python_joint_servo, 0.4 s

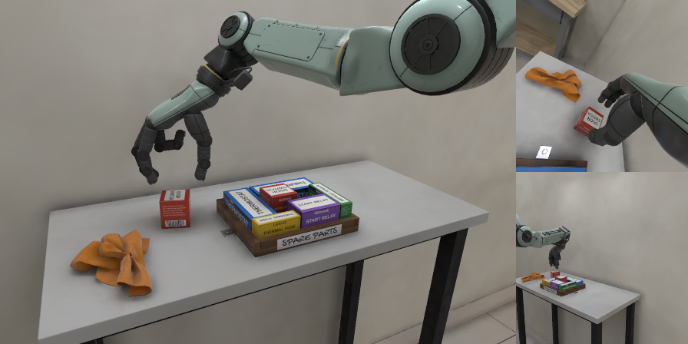R joints 4 33 63 32 -76 -59, 735 75 103, 0 2 -100, 60 80 1, 64, tips 19 15 149, 31 98 150, 8 98 150, -13 49 79. Torso joints 786. Camera 186 427 339, 65 -67 -35, -71 -70 1
arm.servo_j([0.065, 0.575, 1.107, 0.560, -1.323, -1.024])
arm.gripper.move(0.064)
arm.move_thumb(0.019, 0.015, 0.149)
arm.move_index(0.031, 0.098, 0.150)
arm.move_middle(0.008, 0.098, 0.150)
arm.move_ring(-0.013, 0.049, 0.079)
torso.move(0.786)

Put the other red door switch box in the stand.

arm.servo_j([0.058, 0.578, 1.082, 0.564, -1.286, -1.024])
arm.gripper.move(0.065)
